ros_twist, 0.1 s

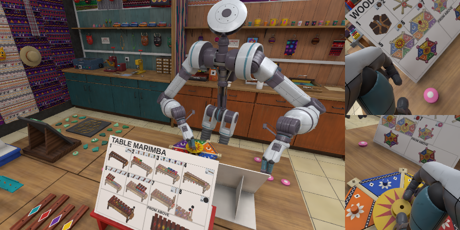R 415 63 852, -28 26 -92, 74 68 -3, 17, tips 25 32 134, 26 83 135, 9 56 79. L 421 504 912, 0 1 -100, -100 0 0, 16, tips 24 -32 133, 26 -83 136, 8 -54 93. Base. Camera 1234 590 1536, -68 -60 -43, -66 75 1

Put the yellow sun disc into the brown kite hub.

right_twist: {linear: {x: 0.000, y: 0.001, z: -0.026}, angular: {x: 0.03, y: 0.01, z: 0.00}}
right_gripper: {position: 0.002}
right_thumb: {thumb_x: 0.000, thumb_y: 0.000, thumb_z: 0.000}
right_index: {index_x: 0.000, index_y: 0.000, index_z: 0.000}
right_middle: {middle_x: 0.000, middle_y: 0.000, middle_z: 0.000}
left_twist: {linear: {x: 0.000, y: 0.000, z: 0.000}, angular: {x: 0.00, y: 0.00, z: 0.00}}
left_gripper: {position: 0.016}
left_thumb: {thumb_x: 0.000, thumb_y: 0.000, thumb_z: 0.000}
left_index: {index_x: 0.000, index_y: 0.000, index_z: 0.000}
left_middle: {middle_x: 0.000, middle_y: 0.000, middle_z: 0.000}
cmd_vel: {linear: {x: 0.000, y: 0.000}, angular: {z: 0.00}}
